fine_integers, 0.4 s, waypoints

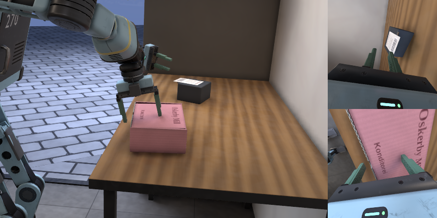R 503 -88 75, 24 0 -97, 97 0 24, 101. L 590 436 136, 86 -47 -19, -16 9 -98, 34. Base. Camera 548 -1223 480, 2 95 -32, 100 0 5
50295,-8784,7547,20932,20913,2478,10148,59000,43613,13586,-10271,17370,-14365,3406,0,0,0

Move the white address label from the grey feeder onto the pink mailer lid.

52991,-8304,15321,21629,21601,1248,4261,58983,43431,13673,-10298,17330,-14388,3406,-4,-1,0
